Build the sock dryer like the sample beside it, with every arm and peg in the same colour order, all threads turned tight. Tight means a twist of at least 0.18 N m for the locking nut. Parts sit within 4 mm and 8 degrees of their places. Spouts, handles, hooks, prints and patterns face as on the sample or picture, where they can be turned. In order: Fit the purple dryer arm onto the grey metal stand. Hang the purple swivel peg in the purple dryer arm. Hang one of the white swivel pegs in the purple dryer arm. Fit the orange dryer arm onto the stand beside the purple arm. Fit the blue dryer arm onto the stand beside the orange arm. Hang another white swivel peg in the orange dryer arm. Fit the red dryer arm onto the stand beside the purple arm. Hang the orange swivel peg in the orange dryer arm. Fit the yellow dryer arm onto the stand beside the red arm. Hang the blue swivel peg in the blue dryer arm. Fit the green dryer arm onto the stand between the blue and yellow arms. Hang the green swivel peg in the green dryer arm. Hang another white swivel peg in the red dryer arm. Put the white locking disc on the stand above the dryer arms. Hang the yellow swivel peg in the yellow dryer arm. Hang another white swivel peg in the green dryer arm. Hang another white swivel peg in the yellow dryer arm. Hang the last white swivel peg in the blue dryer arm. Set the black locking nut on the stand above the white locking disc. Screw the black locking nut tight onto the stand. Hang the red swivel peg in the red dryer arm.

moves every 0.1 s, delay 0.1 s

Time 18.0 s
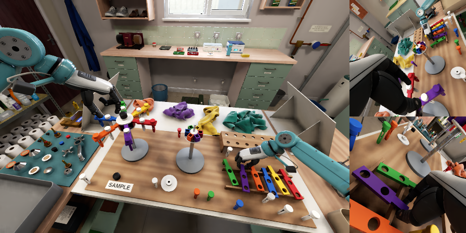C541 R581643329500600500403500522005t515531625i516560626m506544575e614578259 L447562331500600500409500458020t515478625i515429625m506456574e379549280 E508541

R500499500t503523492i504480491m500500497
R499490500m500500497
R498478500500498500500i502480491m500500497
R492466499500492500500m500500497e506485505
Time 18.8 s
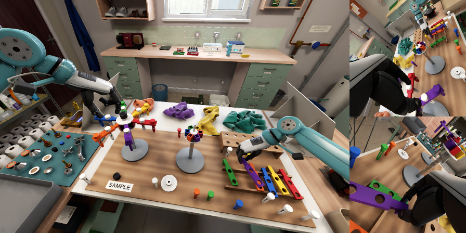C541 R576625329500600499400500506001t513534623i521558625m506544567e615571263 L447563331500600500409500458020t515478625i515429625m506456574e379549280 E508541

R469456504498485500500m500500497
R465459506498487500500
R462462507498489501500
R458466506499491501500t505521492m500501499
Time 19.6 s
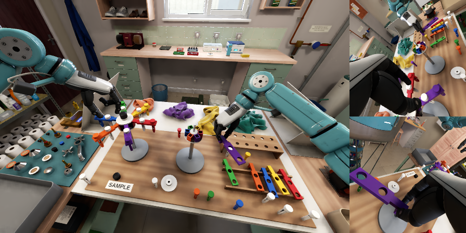C541 R544593333500600495405499470003t517533624i518558625m506545563e597559285 L447563331500600500409500458020t515478625i515429625m506456574e379549280 E508541

R457484506499495501500
R467493504499496501500
R478501502500498500500
R490503501
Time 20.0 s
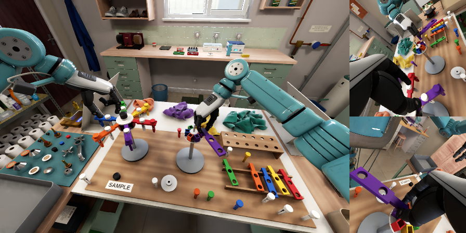C541 R526586335500600493407497463003t517533624i518558625m506545563e583555292 L447563331500600500409500458020t515478625i515429625m506456574e379549280 E508541

hold
R500501500
hold
hold
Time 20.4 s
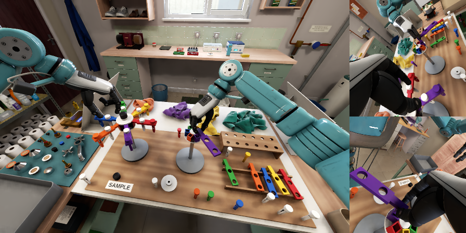C541 R523587335500600494407498463003t517533624i518558625m506545563e581555293 L447563331500600500409500458020t515478625i515429625m506456574e379549280 E508541

R499500501
R498501502501501500500
R498501502
R499502501
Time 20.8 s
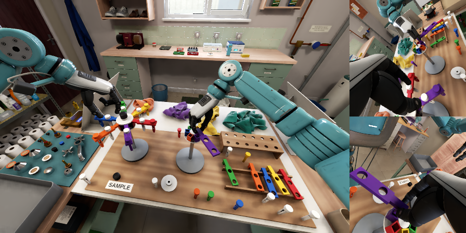C541 R523587336500600494407498464003t517533624i518558625m506545563e581555293 L447563331500600500409500458020t515478625i515429625m506456574e379549280 E508541

R500503500
R500504500
R500505500
R500506500
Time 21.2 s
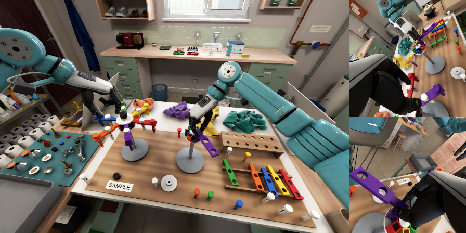C541 R523588336500600495407498464003t517533624i518558625m506545563e581555293 L447563331500600500409500458020t515478625i515429625m506456574e379549280 E508541

R500506500
R500507500
R500507500
R500508500
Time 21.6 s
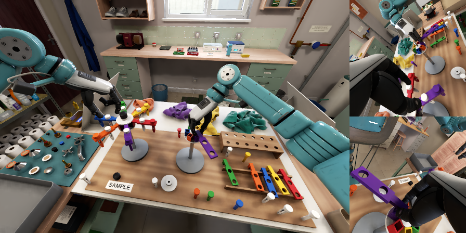C541 R523590336500600494407498464003t518533624i518558625m506545563e581557293 L447563331500600500409500458020t515478625i515429625m506456574e379549280 E508541

R500508500
R500509501
R500509501
R500509500
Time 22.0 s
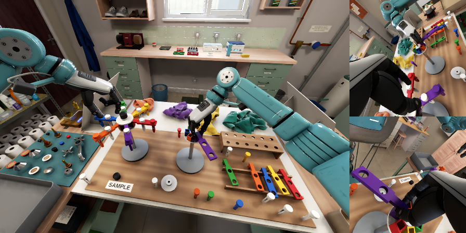C541 R523593336500600495407498464003t518533624i518558625m506545563e581558292 L447563331500600500409500458020t515478625i515429625m506456574e379549280 E508541

R500508500
R500508500
hold
hold
R500500500
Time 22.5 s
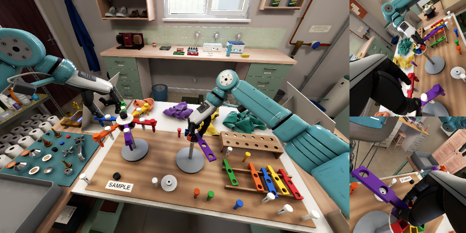C541 R523595336500600495407498464003t518533624i518558625m506545563e581559292 L447562331500600500409500458020t515478625i515429625m506456574e379549280 E508541

hold
hold
hold
hold
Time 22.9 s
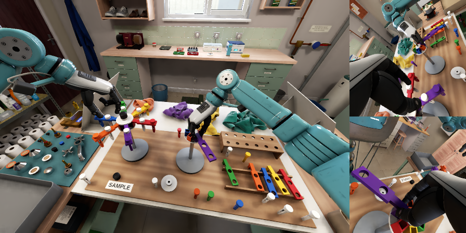C541 R523594336500600495407498464003t518533624i518558625m506545563e581559292 L447562331500600500409500458020t515478625i515429625m506456574e379549280 E508541

hold
R500501500t501511497i500490497
Rt499500500i500499500
Rt500499500i500501500
Rt500499500i500501500
Rt500498500i500502500
Rt500498500i500502500
Rt501498500i501502500
hold
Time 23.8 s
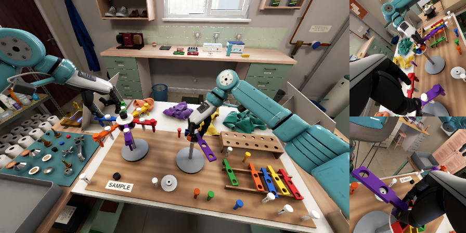C541 R523595336500600494407498464008t518530624i518561626m506545563e581559292 L447563331500600500409500458020t515478625i515429625m506456574e379549280 E508541

R500494500t500496500i500505500m500499502
R500485500t498495500i498507500m500499506
R504474503501502499500t497496500m500498507
R511466506503505499500i498504500m500500506
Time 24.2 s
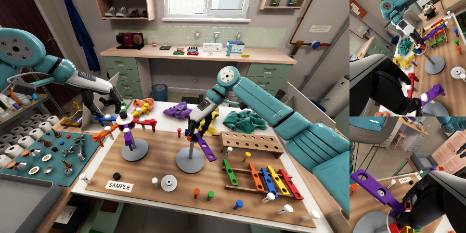C541 R523590336500600495407498464015t517525624i517567626m506544567e581557292 L447563331500600500409500458020t515478625i515429625m506456574e379549280 E508541

R522469511506508498500m500500505
R532482516509512497500t499499500
R535500522511514497500i499500500m500500502
R534518526512514497500
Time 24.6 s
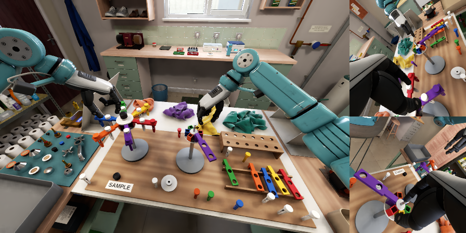C541 R533580342504600505403505478017t515524624i516570626m506543573e587552291 L447563331501600500409500458020t515478625i515429625m506456574e379549280 E508541

R527533529512513498500
R517542530512512498500m500500501
R507546530511512499500e501518494
R499547531511513500500
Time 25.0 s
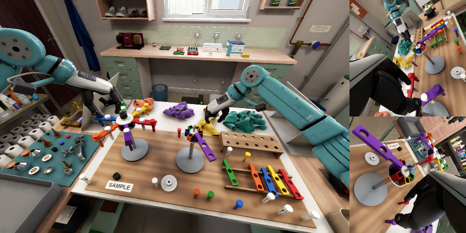C541 R543594355509598520400510498018t515524624i515570626m506543574e593557287 L447563331500600500409500458020t515478625i515429625m506456574e379549280 E508541

R491545531511515501500
R484543531511516502500
R480542530511516502500
R479543528510515503500
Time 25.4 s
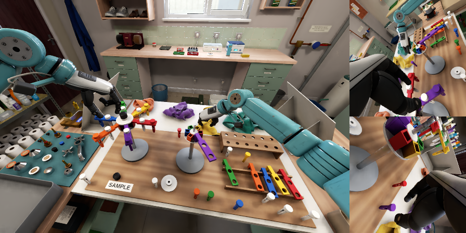C541 R540613368513594532402506521018t515524624i515570626m506543574e589566287 L447563331500600500409500458020t515478625i515429625m506456574e379549280 E508541

R483539523508512503500
R489532515506507502500
R494521508503503501500
R497510503
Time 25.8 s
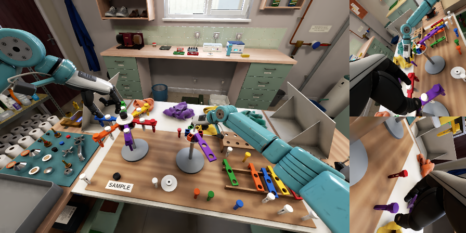C541 R534628377516591539406501535018t515524624i515570626m506543574e578573287 L447563331500600500409500458020t515478625i515429625m506456574e379549280 E508541

hold
R500500500
hold
R500503501 L496505497t500497500i500502500
R500508503 L489513491500501500500t500493499i500506499m500500497
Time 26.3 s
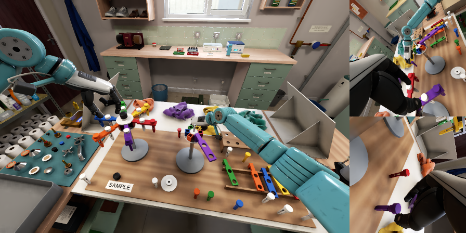C541 R534629377515591539407500536018t515524624i515570626m506543574e576573287 L447563331500600500409500458020t515478625i515429625m506456574e379549280 E508541

R499512504 L481523484t500498500i500502500m501500500
R499512503501501500500 L474532479500502500500t500501500i500499500m500500501
R500509501 L469537476
R501505501500500500500 L467539476500501500500
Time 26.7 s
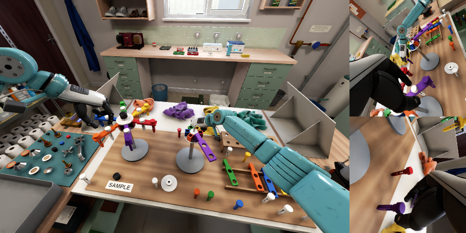C541 R534633379515591539407500536018t515524624i515570626m506543574e572574288 L440572325500600500409500459015t515474624i515431625m507457574e372546267 E508541

Rt500501500i500498499 L466540478
Rt500505500i500494499m500501498 L465541481
Rt500501500i500498500m500501500 L465542484
Rt500504500i500497500 L465543488500499500500
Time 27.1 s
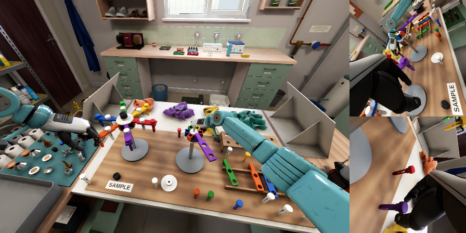C541 R534635379515591540407500536015t515525624i515568625m506543574e571574288 L426589315501600500408501460017t515476624i515430625m506456574e367530248 E508541

Rt500504500i500497500 L465545492500498500500
Ri500496500 L466546495500497501500
Rt500504500i500496500 L470547499500496501500
Rt499500500i500499500 L475548502500496500500
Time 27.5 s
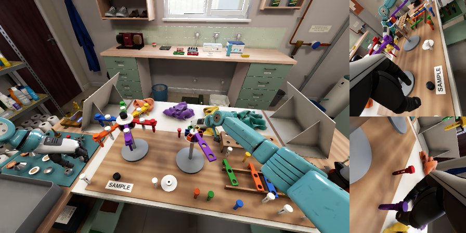C541 R534635379515591539407500536010t515529624i515565625m506544574e571574288 L411608311501600500410501457017t515476624i515430625m506456574e367528244 E508541

R500495500t500504499i501496499m500500499 L481544503500497500500
R500484499t501505499i501495499m500500497 L489535502
R502471495500499500500t501506499i501494499 L496522501
R505460488500497500500m500500497e535491496 L499510500
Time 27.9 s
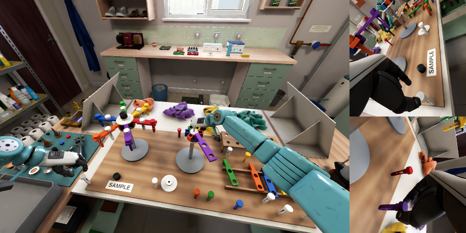C541 R534632379515591539407500536009t515530624i516564625m507544573e573574288 L403626312501600500412501453018t515476624i515430625m506456574e367536249 E508541

R508454480500496500500t500506498m500500497e541488493 L500502500
R510452474499495500500m500500497
R511453471499494501500m500500497
R512455469499493501500
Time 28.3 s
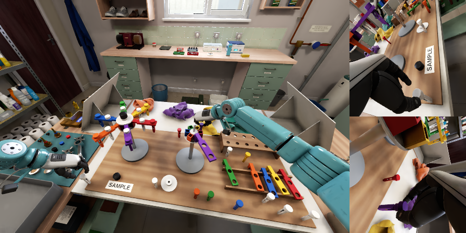C541 R536613371514590540405500531008t515531624i516563626m507544569e588569285 L402629312501600500412501453018t515476624i515430625m506456574e366537250 E508541

R513456467499493501500m500500497
R514457466499493501500
R513460463500493501500
R512463460500492502500
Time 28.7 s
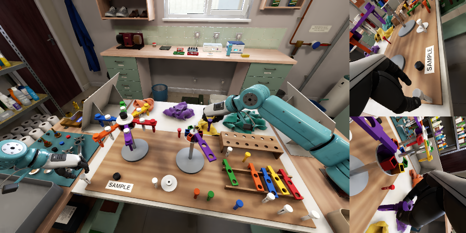C541 R542595358509591541402499522008t515531624i516563626m507544566e603564279 L402629312501600500412501453018t515476624i515430625m506456574e366537250 E508541

R507467456499491502500
R499472452499490502500
R490478450500490501500e518491484
R483482450500489500500e513491489
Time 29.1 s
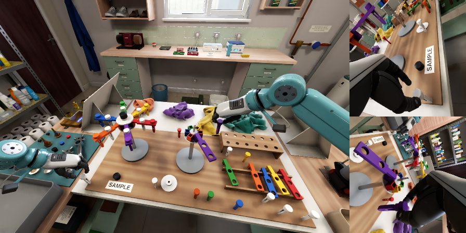C541 R544581339502591542401497510008t515531624i516563626m507544565e614560271 L402629312501600500412501453018t515476624i515430625m506456574e366537250 E508541

R479485452500489499500
R477489455500489499500
R480495463500490499500
R485502473500493499500t501505499i500494498
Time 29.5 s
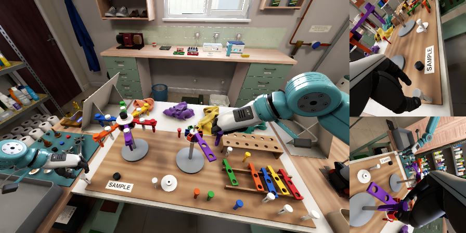C541 R536574319496590543400499495008t515531624i516563626m507544565e618557268 L402629312501600500412501453018t515476624i515430625m506456574e366537250 E508541

R491505485500496500500
R496503494
hold
hold
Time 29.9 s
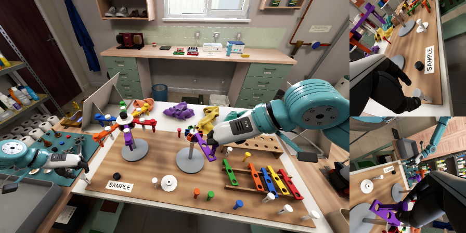C541 R532575311494590543401499488008t516530624i515563625m507544565e617558268 L402629312501600500412501453018t515476624i515430625m506456574e366537250 E508541

R501499501499498501500 L500506500
R501499502498497503500 L500512501500500501500
R501502502 L500513501
R500504501 L500511501
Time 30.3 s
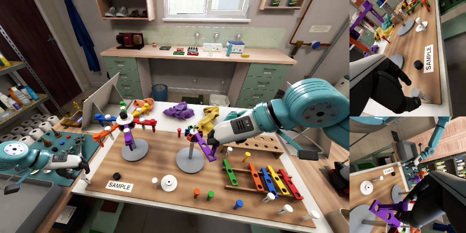C541 R532575311491590542401497485008t516530624i515563625m507544565e618559267 L402631313500600500412500453018t515476624i515430625m506456574e367539251 E508541

R500505500 L500507500
R500507500 L500504500t500498500i500502500
R500512500 Lt500497500m500500499
R500517500500499500500 Lt500495499i500504499m500500497
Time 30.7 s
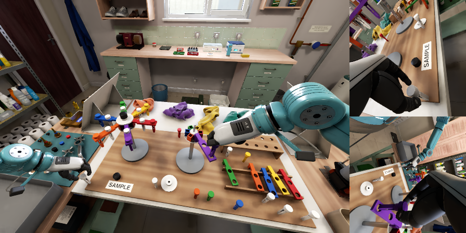C541 R532577311490591541401496485008t516530624i515563625m507544565e618560266 L402635313500600500412500453017t515476624i516431625m506456574e367541252 E508541

R500520500 Lt500496500i500504500m500500501
R500520500 Lt500498500i500502500m500500501
R500517500 Lt500496499i500504499m500500498
R500514500 Lt500497500i500503500m500500501
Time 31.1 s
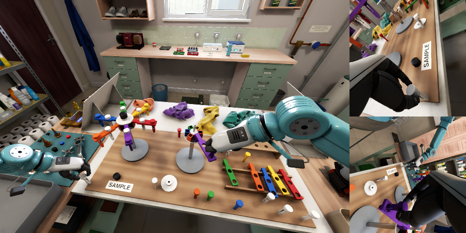C541 R532585311490591541401496484008t516530624i515563625m507544565e618564264 L402635313500600500412500453011t515471624i516434625m506457574e367541252 E508541

R500511500 Lt500500501i500500501m500500501
R500509500 L500498500t500499500i500501500m500500501
R501506501 L500489500t500496499i500504499m500500497
R502504501 L502477500
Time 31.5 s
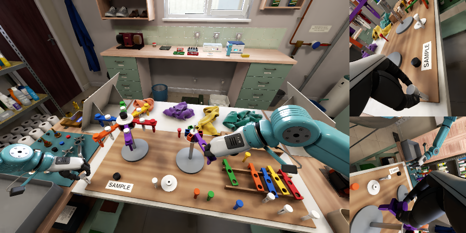C541 R532590311490591541401496484008t516530624i515563625m507544565e618566263 L402635313500600500412500453010t515470625i516435626m506457574e367540252 E508541

R503502501 L511466498500503500500t500494499i500506499m500500497
R503501501t500505499i500496499 L522459497500506500500m500500497
Rt500502500i500499500 L533459496500508500500m500500497
Rt500499500i500501500 L540462496500509499500m500500497
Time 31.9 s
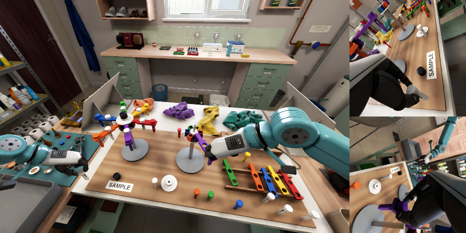C541 R533591312490591541401496484008t516530624i515563625m507544565e619566262 L407621312500600500410500457008t515469624i515436625m506456570e366534248 E508541

Rt500498500i500501500 L544466496500510499500m500500497
R500498500t500501500i500499500 L546468497500510500500
R500491498t500500499i500499500 L548470498500509500500
R503483496t500499500i500501500 L549471500499507499500
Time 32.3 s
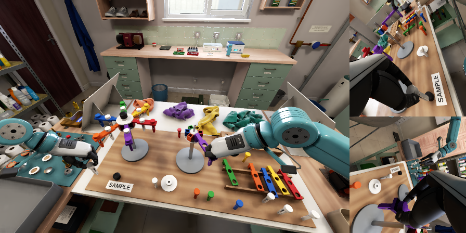C541 R533591312490591541401496484010t516529624i515565626m507544565e619566262 L425606311499600501405500470008t515469624i515436625m506456566e367533249 E508541

R514479496499500499500 L549472502499506499500
R527481498497500498500 L549473504500504500500
R539491503495500497500m500500502 L549473506e517531542
R547502507495500497500m500499505 L549473509500499499500e524526547
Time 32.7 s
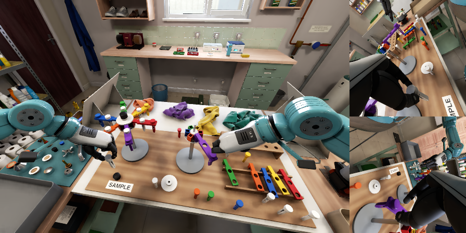C541 R539584311491591540401497484012t515528624i515565626m507544565e622561260 L446594311499600500402499479008t515469624i515436625m506456566e370546261 E508541

R547515511495501497500m500500504 L549473511500496499500e531522550
R544524514495502498500m500501504 L549474512500494499500e536516550
R540531515495503499500m499501504 L550476513500491499500e540509549
R537535516496504499500m499500502 L550478513500488500500
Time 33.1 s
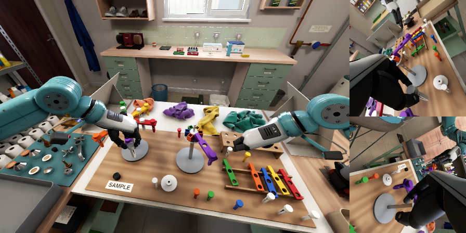C541 R558588315495594533401500486012t515528624i515566626m507544570e627559252 L467582316500600501403500475008t515469624i515436625m506456566e382555282 E508541

R535537516496505499500m500500502 L551479512500486500500
R534538515497506499500m500500502 L553481510501485499500
R533539513497506499500 L554484508501484499500
R532540512497507499500e497508499 L554486506500483499500
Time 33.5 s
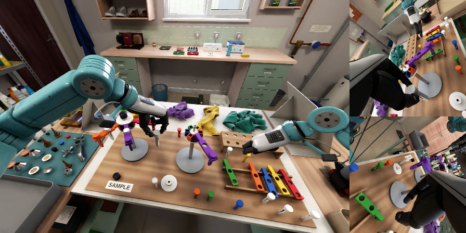C541 R574604321498596527400500492012t515528624i515566626m506544573e627562249 L489573321500600501410500457008t515469624i515436625m506456566e402555301 E508541

R531541512497508500500e496508501 L555489504500482499500
R529542512498508500500 L555493503501481499500
R526542511498507500500 L554499502501481500500
R521541509498506499500 L549505501500483500500
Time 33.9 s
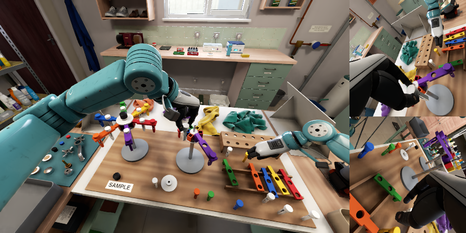C541 R587622326500597523400499503012t515528624i515566626m506544574e625567249 L512569323500600501424500435008t515469624i515436625m506456566e427550311 E508541

R514535506499504499500 L534513500500488499500
R507526504 L518518499501494499500
R502513502 L506514499
L502505500
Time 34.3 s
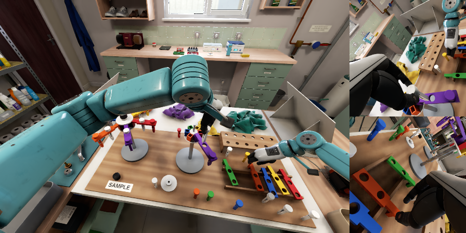C541 R594637329502598521400500509012t515528624i515566626m506544574e621573252 L527573323499600501438500422008t515469624i515436625m506456566e443550313 E508541

hold
L500500500
hold
L499500500500499500500
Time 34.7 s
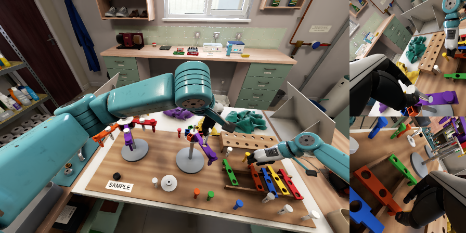C541 R594638329502598521400500509012t515528624i515566626m506544574e621573252 L528574323500600501438501422008t515469624i515436625m506456566e444551313 E508541

hold
hold
R500506501 L502501499500501500500
R500512502 L502502498500502500500
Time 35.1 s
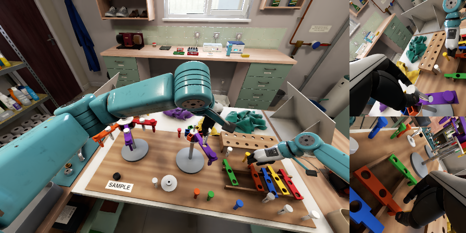C541 R594638329502598521400500509012t515528624i515566626m506544574e621573252 L528575323500600501438501421008t515469624i515436625m506456566e444551313 E508541

R500514502 L502503499
R500512502t500502500i500498500 L500504500
R500507501t500505499i500495499 L500506500
Rt500502500i500497500 L500508500
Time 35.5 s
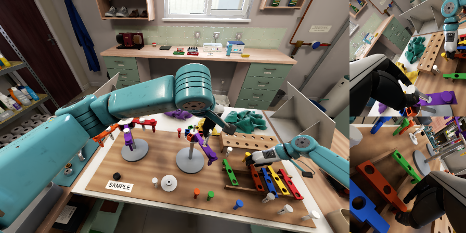C541 R594643330502598521400500509011t515528624i515565626m506544574e618576254 L528576323500600502437501422008t515469624i515436625m506456566e444552312 E508541

L500512500
Rt500505499i501494498m500500499 L500516500
Rt500501500i500497500m500500501 L499519500
L499520500
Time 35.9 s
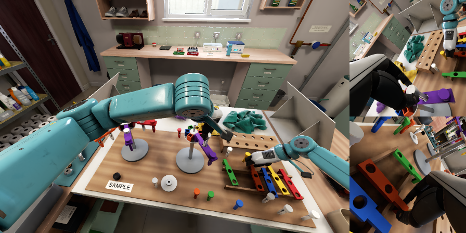C541 R594643330502598521400500509006t515531624i516561625m506544574e618576254 L529581323500600502437501422008t515469624i515436625m506456566e443555312 E508541

Rt500506498i501494498m500499500 L500517500
R500499500t501515495i502486494m500500497 L500513500t499494498i501506498m500499499e496504499
R500490499499501500500t502520493i504481492 L500509501
R498478497499503501500i503482493m500500497 L500508500
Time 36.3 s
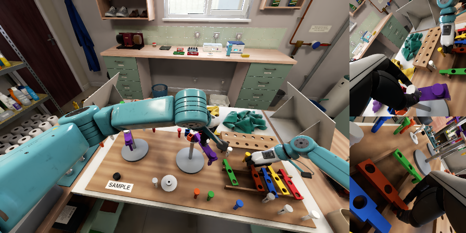C541 R594643330502598521400500509003t515533623i516559625m506544573e618576254 L528588323500600501437501422008t515469624i515436625m506456566e442558311 E508541

R491466491500507501500t502519493m500500497 L500507500
R484459484500512502500m500500497e523478474 L500505500t501496499i501504499
R480455480500514503500m500500497e523474472 Lt500498500i500501500
R478453480499515503500 Lt500501500i500499500
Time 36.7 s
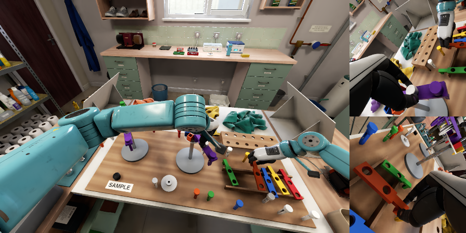C541 R590630326503598520402499519003t515534623i516559625m506544569e625570247 L528591323500600501437501422008t514469624i515437625m506455565e441560311 E508541

R477452482499514503500m500500497 L500500500t500501500i500499500
R477452484499512503500 L500499500t500502500i500498500
R477451487499510502500m500500497 L500490500t500502500i500498500
R477451491499508501500 L497481500t500505500i500496500m500500501
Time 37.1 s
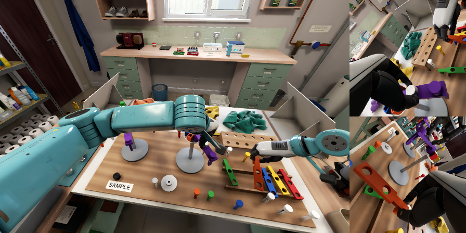C541 R581610319504598519408496539003t515534623i516559625m506544566e632559238 L528591323500600501437501422011t514471624i515435625m506455565e441560311 E508541

R474452498498505501500m500501497 L484478502500501500500t501504500m500500502
R470454504498503500500 L470480504t501503500m500500506
R464459510498502500500 L457482507m500500506
R460466514499502500500e483499544 L450484508499501500500m500500502
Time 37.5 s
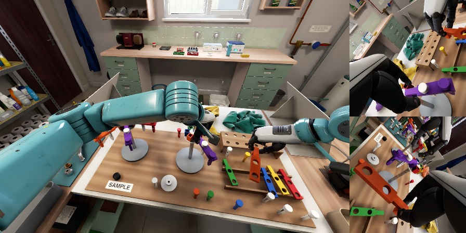C541 R570590317505598517412496546003t515534623i516559625m506545563e631556243 L522583324500600502436501423017t514475624i515431625m506456568e436556312 E508541

R455474517499502500500 L448485507499502500500m500500502
R451482518499503500500 L447486507500503500500m500500502
R449489519499504500500 L447486507500504500500e449490482
R448494519500505500500 L447486506499505501500m500500502
